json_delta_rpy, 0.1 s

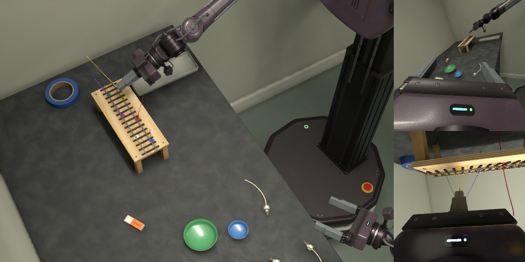R 662 -360 1002, 93 -8 -36, 10 100 2, 0. L 476 367 1065, 41 -91 -7, -84 -35 -41, 110. Base. Camera 1133 741 2604, -30 -44 -85, -80 60 -3

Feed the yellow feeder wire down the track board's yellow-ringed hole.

{"right": {"position": {"x": 0.4, "y": 0.2, "z": -0.8}}}
